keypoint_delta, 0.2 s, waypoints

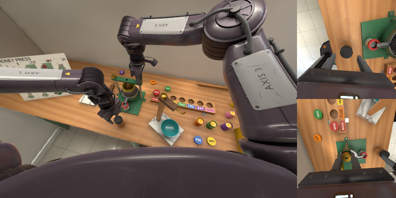R -53 439 420, 0 100 0, -24 0 -97, 27. L -184 525 222, 0 100 0, 48 0 88, 69. Base. Camera 657, 0 84 54, 100 0 0

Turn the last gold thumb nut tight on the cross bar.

R499500500501499469498499530 L500500500 B500500500
